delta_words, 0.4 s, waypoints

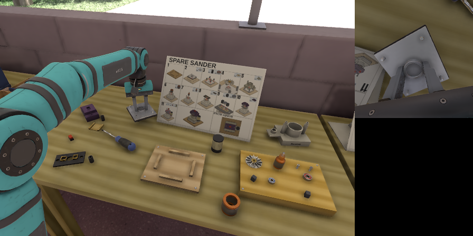R -155 513 754, 0 100 0, -97 0 -23, 34. Camera 1434, 1 60 80, 100 -1 0

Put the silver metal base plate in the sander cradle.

R right 86 up 1 near 150 ccw 27 close 10
